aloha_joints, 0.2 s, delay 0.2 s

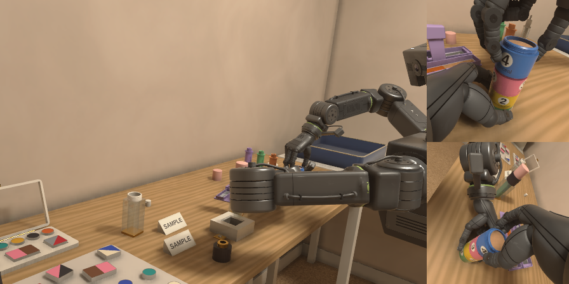R joints 122 35 -110 117 111 -42 2, 419 -2 103, 0 -2 -100, 28 96 -2, 35, tips 13 15 104, 20 63 105, 5 62 105, -8 34 54, -18 33 48. L joints 84 53 -102 134 26 -33 124, 418 -2 18, -11 -78 -61, -99 14 0, 35, tips 13 -16 104, 20 -62 105, 6 -63 105, -9 -36 47, -18 -35 43. Torso joints 537. Base. Camera -162 1094 432, 63 -75 -21, -75 -66 10
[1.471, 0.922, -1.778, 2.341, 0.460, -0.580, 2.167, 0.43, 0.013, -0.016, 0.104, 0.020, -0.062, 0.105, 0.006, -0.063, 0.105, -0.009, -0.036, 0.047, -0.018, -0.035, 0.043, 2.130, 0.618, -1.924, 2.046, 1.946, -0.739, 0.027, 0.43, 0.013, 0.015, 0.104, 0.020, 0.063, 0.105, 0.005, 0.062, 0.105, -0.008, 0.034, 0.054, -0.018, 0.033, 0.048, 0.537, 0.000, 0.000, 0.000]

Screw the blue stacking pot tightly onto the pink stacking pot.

[1.466, 0.920, -1.778, 2.338, 0.455, -0.582, 2.169, 0.25, 0.013, -0.049, 0.092, 0.018, -0.045, 0.100, 0.005, -0.046, 0.099, -0.009, -0.035, 0.047, -0.018, -0.034, 0.043, 2.478, 0.341, -2.147, 2.213, 1.452, -0.871, 1.617, 0.24, 0.016, 0.049, 0.092, 0.018, 0.045, 0.100, 0.004, 0.045, 0.099, -0.008, 0.034, 0.052, -0.017, 0.033, 0.045, 0.537, 0.000, 0.000, 0.000]
